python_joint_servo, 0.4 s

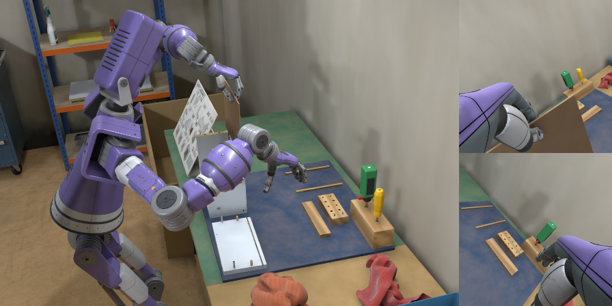R joints 85 67 -43 100 79 -78 7, 521 -325 1136, 0 0 -100, 94 34 0, 96, tips 16 -13 122, 21 106 124, 4 106 125, -12 107 122. L joints 150 38 -96 118 86 -74 80, 446 29 1277, 11 -15 -98, -99 11 -13, 0, tips 16 -46 122, 21 -57 124, 6 -56 124, -12 -54 120. Torso joints 482. Base. Camera 154 -1611 1999, 14 86 -49, 98 -20 -6
right.servo_j([1.475, 1.172, -0.754, 1.749, 1.385, -1.359, 0.128])
right.gripper.move(0.096)
right.move_thumb(0.016, -0.013, 0.122)
right.move_index(0.021, 0.106, 0.124)
right.move_middle(0.004, 0.106, 0.125)
right.move_ring(-0.012, 0.107, 0.122)
left.servo_j([2.626, 0.662, -1.674, 2.057, 1.508, -1.287, 1.393])
left.gripper.move(0.000)
left.move_thumb(0.016, -0.046, 0.122)
left.move_index(0.021, -0.057, 0.124)
left.move_middle(0.006, -0.056, 0.124)
left.move_ring(-0.012, -0.054, 0.120)
torso.move(0.482)
base.move(0.000, 0.000, 0.000)

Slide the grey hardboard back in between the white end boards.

right.move_thumb(0.015, -0.013, 0.123)
right.move_middle(0.004, 0.107, 0.125)
left.servo_j([2.607, 0.671, -1.676, 2.084, 1.488, -1.265, 1.361])
left.move_thumb(0.019, -0.083, 0.097)
left.move_index(0.019, -0.030, 0.110)
left.move_middle(0.005, -0.044, 0.117)
left.move_ring(-0.012, -0.051, 0.119)
